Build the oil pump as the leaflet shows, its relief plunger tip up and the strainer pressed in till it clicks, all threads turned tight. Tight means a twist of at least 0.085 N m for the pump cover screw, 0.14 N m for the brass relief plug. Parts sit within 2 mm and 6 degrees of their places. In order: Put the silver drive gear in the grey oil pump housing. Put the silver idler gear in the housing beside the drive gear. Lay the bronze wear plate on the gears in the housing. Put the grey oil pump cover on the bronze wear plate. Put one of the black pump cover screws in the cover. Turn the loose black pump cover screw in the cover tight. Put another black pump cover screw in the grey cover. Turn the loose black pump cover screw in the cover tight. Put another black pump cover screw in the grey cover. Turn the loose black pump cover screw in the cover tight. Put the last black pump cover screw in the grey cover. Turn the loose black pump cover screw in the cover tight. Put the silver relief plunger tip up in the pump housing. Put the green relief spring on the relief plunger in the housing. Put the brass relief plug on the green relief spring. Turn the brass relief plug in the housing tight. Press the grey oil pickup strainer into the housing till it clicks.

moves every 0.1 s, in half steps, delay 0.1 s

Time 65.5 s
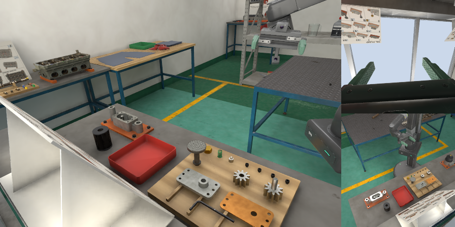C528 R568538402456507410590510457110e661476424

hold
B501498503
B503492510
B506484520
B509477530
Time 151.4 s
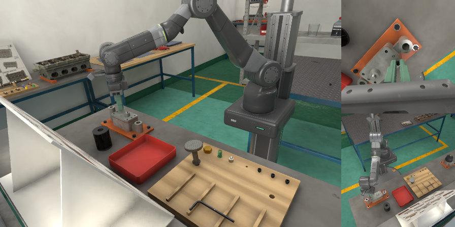C528 R439603457500600500495500600008e524508468

R502498502502618500500
R502498502502618502500
R502498502502618502500
R502498502502618500500
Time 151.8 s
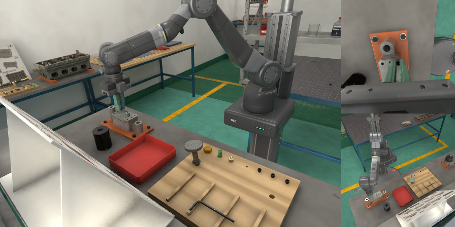C528 R439603457500600500575500566008e524509468

R502498502500618500500
R502498502500618502500
R502498502502618502500
R502498502502618500500
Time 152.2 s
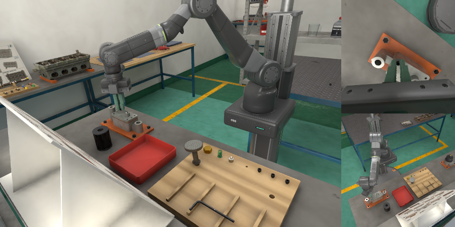C528 R439603457500600500596500472008e524509468

R502498502502618500500
R502498502502610500510
R502498502500568500505
R502498502500524502500
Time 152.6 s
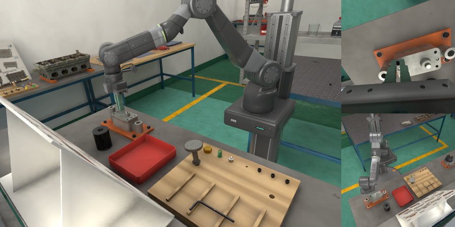C528 R439603457501600499552499415018e523509468

hold
hold
hold
R504498500500492500500
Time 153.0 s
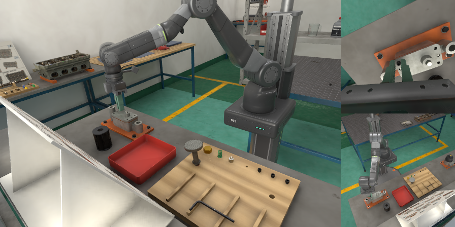C528 R439603458500600500551500414013e524508468

R504498500500450500500
R502498500500406500500
R502498500500386500500
R502498500500382500500
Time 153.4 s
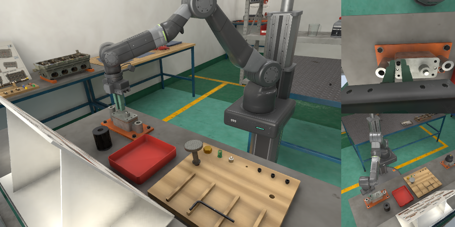C528 R439603457500600500590500457013e524509468

R504498500498382500500
R504498500498382500500
R502498502500382500500
R502498500500382500500
